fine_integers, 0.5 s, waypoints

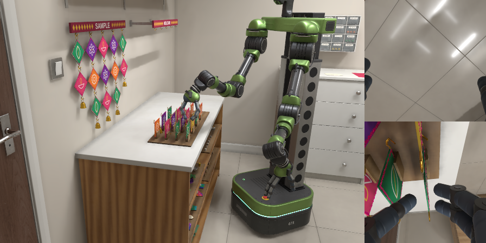R 719 132 891, 29 40 -87, -81 59 0, 21, tips 0 -20 145, 12 19 147, -12 19 147. L 442 594 633, 0 0 -100, -100 0 0, 126, tips 0 75 145, 12 -74 147, -12 -74 147. Base. Camera 1370 1629 1423, -36 -88 -32, -93 37 1
71938,13233,89076,-12092,23677,3214,2123,0,-1951,14539,1151,1882,14657,-1151,1883,14658,44181,59372,63298,22199,-22192,1,12610,0,7518,14543,1152,-7408,14653,-1151,-7408,14653,0,0,0

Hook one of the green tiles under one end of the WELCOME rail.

71795,13359,84395,-12089,23660,3214,349,0,-994,14542,1152,952,14664,-1151,952,14664,44175,59369,63291,22204,-22206,4,12610,0,7519,14542,1152,-7410,14652,-1152,-7410,14652,-6,10,-1
